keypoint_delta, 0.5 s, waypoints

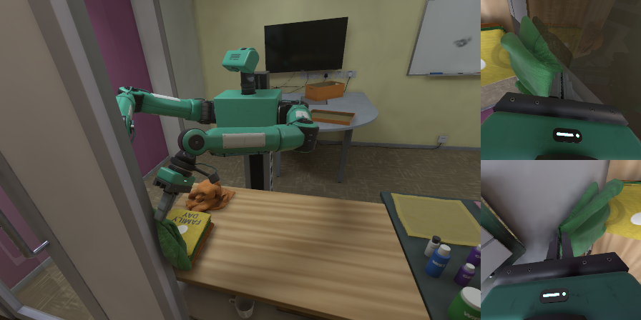R -366 364 501, 10 75 -66, 22 63 75, 6. L -233 389 443, -44 75 -49, -22 -62 -75, 2. Base. Camera 1458, -3 48 88, 100 7 0

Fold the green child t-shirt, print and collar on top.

R497507488497501499499506507 L495497487503506507502500501 B500500500
